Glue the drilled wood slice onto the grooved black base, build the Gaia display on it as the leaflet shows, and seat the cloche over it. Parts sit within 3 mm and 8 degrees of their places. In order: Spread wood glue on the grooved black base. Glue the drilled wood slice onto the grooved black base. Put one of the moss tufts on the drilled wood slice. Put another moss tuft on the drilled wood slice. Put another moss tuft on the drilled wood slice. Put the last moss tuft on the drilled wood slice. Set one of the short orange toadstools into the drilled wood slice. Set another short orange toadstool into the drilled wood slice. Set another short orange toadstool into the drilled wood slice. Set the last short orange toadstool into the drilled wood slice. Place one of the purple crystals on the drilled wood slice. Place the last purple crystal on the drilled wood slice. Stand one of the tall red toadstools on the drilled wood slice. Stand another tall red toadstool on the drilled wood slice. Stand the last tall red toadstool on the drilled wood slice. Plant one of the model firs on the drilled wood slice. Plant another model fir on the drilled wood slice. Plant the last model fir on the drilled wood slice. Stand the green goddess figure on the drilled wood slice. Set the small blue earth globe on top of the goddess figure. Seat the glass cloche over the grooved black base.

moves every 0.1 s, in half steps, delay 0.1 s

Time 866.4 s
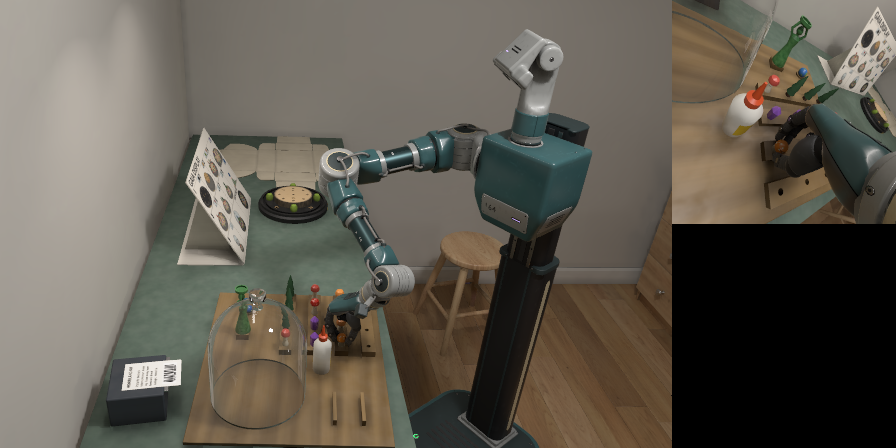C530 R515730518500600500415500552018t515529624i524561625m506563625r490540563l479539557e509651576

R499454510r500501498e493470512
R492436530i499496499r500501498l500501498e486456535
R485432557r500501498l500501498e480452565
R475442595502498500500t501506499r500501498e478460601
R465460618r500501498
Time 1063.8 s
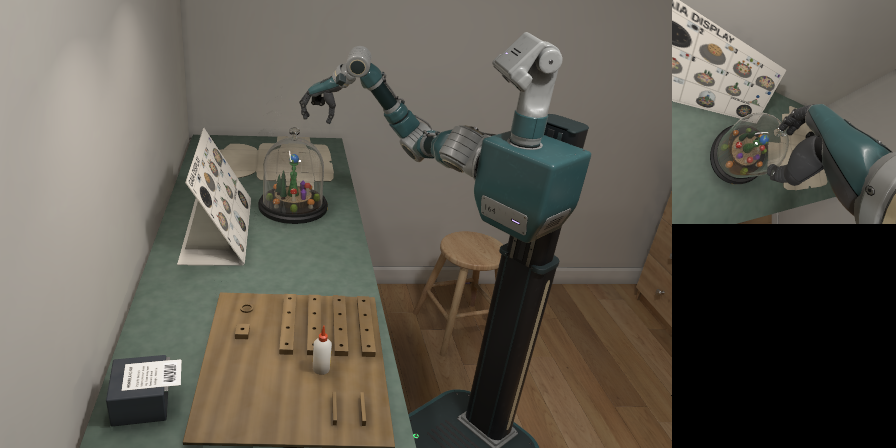C530 R494655688495599509406492532058t515510624i524583625m506584625r490541566l479539560e574669682

R513496487
R504498494498500500500
hold
hold
hold
hold
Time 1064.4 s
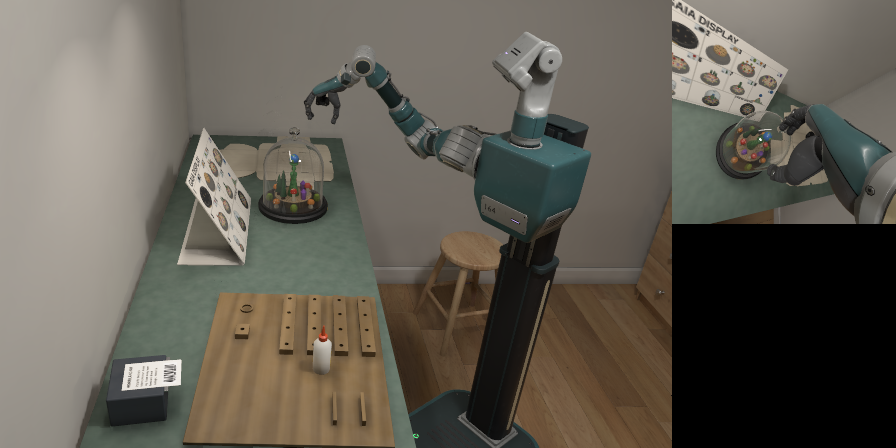C530 R496654686495600508405493532058t515510624i524583625m506584625r490541566l479539560e578667683

R498500496
hold
hold
hold
hold
hold
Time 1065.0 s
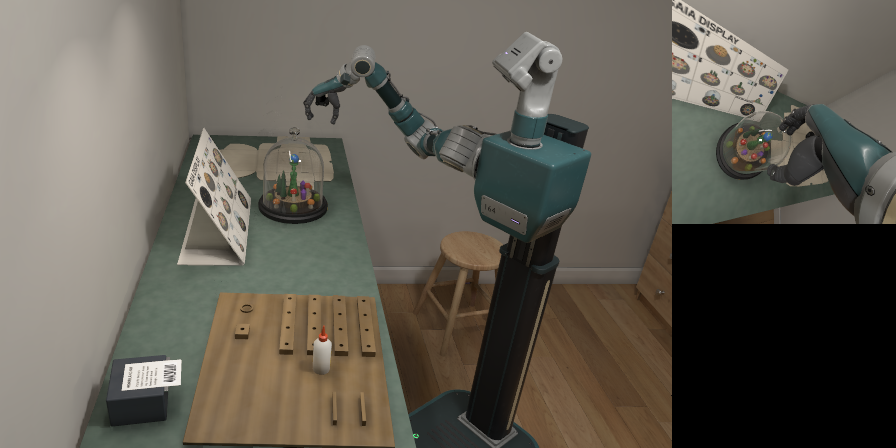C530 R496654686495600508405493532058t515510624i524583625m506584625r490541566l479539560e578667683

hold
hold
hold
hold
hold
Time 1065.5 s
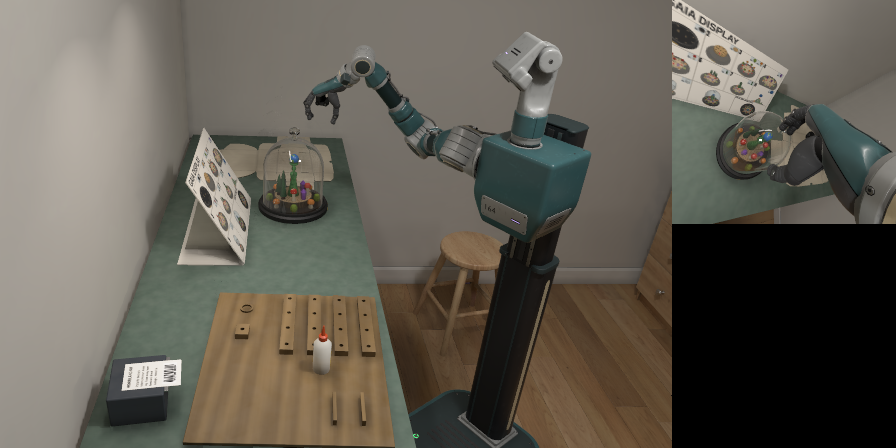C530 R496654686495600508405493532058t515510624i524583625m506584625r490541566l479539560e578667683

done
